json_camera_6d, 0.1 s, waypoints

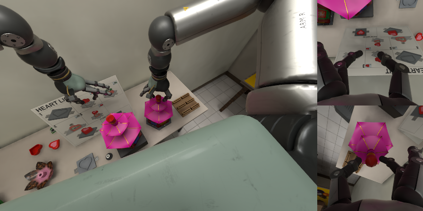R 1 -41 549, -1 51 86, -92 -34 19, 42, tips 0 -30 145, 23 90 138, 0 30 146, -23 92 137. L -330 -28 493, 0 50 86, -90 39 -22, 35, tips 0 27 145, 23 -103 129, 0 -26 147, -23 -102 129. Base. Head -20 60. Camera 1489, 0 -50 -87
{"right": {"position": [0.001, -0.041, 0.549], "rotation": [-0.392, 0.792, -0.469, -0.920, -0.341, 0.192], "gripper": 0.042, "thumb": [0.000, -0.030, 0.145], "index": [0.023, 0.090, 0.138], "middle": [0.000, 0.030, 0.146], "ring": [-0.023, 0.092, 0.137]}, "left": {"position": [-0.330, -0.028, 0.493], "rotation": [0.443, 0.774, -0.452, -0.897, 0.385, -0.219], "gripper": 0.035, "thumb": [0.000, 0.027, 0.145], "index": [0.023, -0.103, 0.129], "middle": [0.000, -0.026, 0.147], "ring": [-0.023, -0.102, 0.129]}, "base": [0.000, 0.000, 0.000], "head": [-0.350, 1.045]}

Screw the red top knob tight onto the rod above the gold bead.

{"right": {"position": [0.001, -0.044, 0.548], "rotation": [-0.392, 0.791, -0.469, -0.920, -0.342, 0.193], "gripper": 0.047, "thumb": [0.000, -0.033, 0.145], "index": [0.023, 0.102, 0.129], "middle": [0.000, 0.031, 0.146], "ring": [-0.023, 0.102, 0.129]}, "left": {"position": [-0.331, -0.027, 0.493], "rotation": [0.450, 0.776, -0.442, -0.893, 0.391, -0.223], "gripper": 0.035, "thumb": [0.000, 0.028, 0.145], "index": [0.023, -0.103, 0.129], "middle": [0.000, -0.026, 0.147], "ring": [-0.023, -0.103, 0.129]}, "base": [0.000, 0.000, 0.000], "head": [-0.347, 1.045]}
